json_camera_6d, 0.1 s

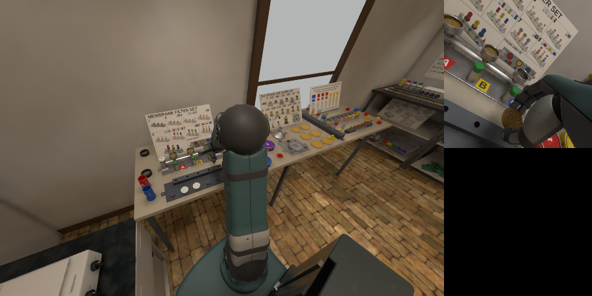R -50 59 855, 0 76 65, -19 -64 74, 33, tips 15 22 124, 24 70 126, 7 70 125. Base. Head -38 41. Camera 709, 0 -76 -65
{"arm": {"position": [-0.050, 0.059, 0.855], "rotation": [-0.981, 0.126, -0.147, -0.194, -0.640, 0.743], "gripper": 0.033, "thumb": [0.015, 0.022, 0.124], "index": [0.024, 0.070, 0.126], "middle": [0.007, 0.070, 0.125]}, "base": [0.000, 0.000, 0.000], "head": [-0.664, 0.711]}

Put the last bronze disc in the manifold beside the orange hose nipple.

{"arm": {"position": [-0.066, 0.015, 0.874], "rotation": [-0.978, 0.138, -0.159, -0.211, -0.638, 0.741], "gripper": 0.018, "thumb": [0.016, 0.032, 0.122], "index": [0.023, 0.063, 0.124], "middle": [0.007, 0.065, 0.123]}, "base": [0.000, 0.000, 0.000], "head": [-0.664, 0.711]}
